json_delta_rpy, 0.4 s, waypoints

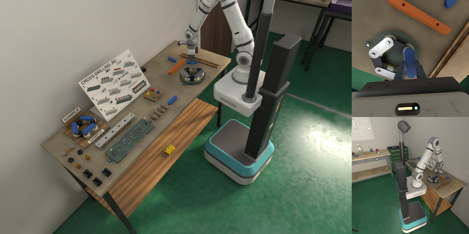R 458 71 94, 1 0 -100, 62 -78 0, 25. Base. Camera -546 1135 1136, 51 -43 -75, -71 -70 -8

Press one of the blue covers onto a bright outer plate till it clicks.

{"arm": {"position": {"x": -9.5, "y": 1.5, "z": -4.5}, "rotation": {"roll": 0.0, "pitch": 0.0, "yaw": -1.5}, "grip": 0.15}, "base": {"forward": -0.1, "left": 0.0, "turn_left": 0.0}}
